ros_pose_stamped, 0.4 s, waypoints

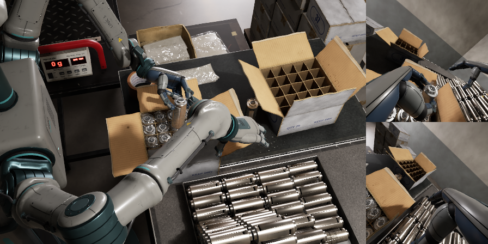R 576 -166 241, 0 0 -100, 98 17 0, 93, tips 15 -10 122, 21 103 119, 4 105 123, -13 105 119, -28 101 98. L 472 24 210, 1 -96 -29, -98 -6 17, 32, tips 15 -24 122, 23 -72 123, 6 -72 123, -8 -29 64, -17 -31 56. Camera 279 -681 1147, 16 56 -81, 96 -28 0
right_pose: {position: {x: 0.5761, y: -0.1658, z: 0.2412}, orientation: {x: 0.643, y: 0.766, z: -0.001, w: 0.001}}
right_gripper: {position: 0.0931}
right_thumb: {thumb_x: 0.0148, thumb_y: -0.0097, thumb_z: 0.1220}
right_index: {index_x: 0.0213, index_y: 0.1034, index_z: 0.1191}
right_middle: {middle_x: 0.0039, middle_y: 0.1051, middle_z: 0.1229}
right_ring: {ring_x: -0.0126, ring_y: 0.1054, ring_z: 0.1195}
right_little: {little_x: -0.0284, little_y: 0.1015, little_z: 0.0984}
left_pose: {position: {x: 0.4722, y: 0.0237, z: 0.2104}, orientation: {x: 0.619, y: -0.513, z: 0.383, w: 0.454}}
left_gripper: {position: 0.0322}
left_thumb: {thumb_x: 0.0154, thumb_y: -0.0245, thumb_z: 0.1216}
left_index: {index_x: 0.0232, index_y: -0.0717, index_z: 0.1229}
left_middle: {middle_x: 0.0055, middle_y: -0.0717, middle_z: 0.1227}
left_ring: {ring_x: -0.0077, ring_y: -0.0289, ring_z: 0.0641}
left_little: {little_x: -0.0170, little_y: -0.0313, little_z: 0.0563}

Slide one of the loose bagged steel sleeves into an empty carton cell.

right_pose: {position: {x: 0.5758, y: -0.1660, z: 0.2413}, orientation: {x: 0.643, y: 0.766, z: 0.000, w: 0.000}}
left_pose: {position: {x: 0.4620, y: -0.0558, z: 0.1926}, orientation: {x: 0.616, y: -0.504, z: 0.383, w: 0.468}}
left_gripper: {position: 0.0178}
left_thumb: {thumb_x: 0.0185, thumb_y: -0.0436, thumb_z: 0.1156}
left_index: {index_x: 0.0224, index_y: -0.0620, index_z: 0.1208}
left_middle: {middle_x: 0.0054, middle_y: -0.0602, middle_z: 0.1189}
left_ring: {ring_x: -0.0079, ring_y: -0.0292, ring_z: 0.0630}
left_little: {little_x: -0.0166, little_y: -0.0312, little_z: 0.0568}
